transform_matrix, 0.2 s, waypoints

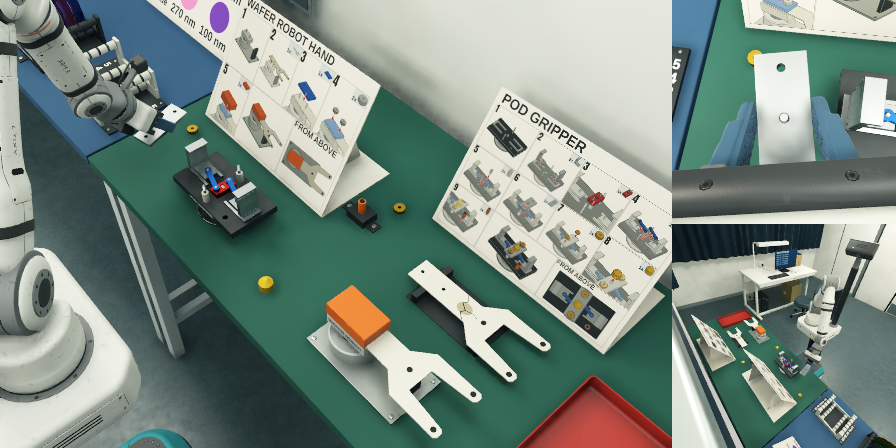R 491 347 148, 61 18 -77, 23 -97 -5, 43. Base. Camera 24 -737 1142, 42 49 -76, 75 -66 0
matrix: 0.755 0.232 0.613 0.491 0.150 -0.972 0.183 0.347 0.639 -0.047 -0.768 0.148; gripper: 0.043
base: 0.000 0.000 0.000

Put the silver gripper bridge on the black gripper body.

matrix: 0.763 0.172 0.623 0.501 0.103 -0.984 0.146 0.302 0.639 -0.047 -0.768 0.167; gripper: 0.034
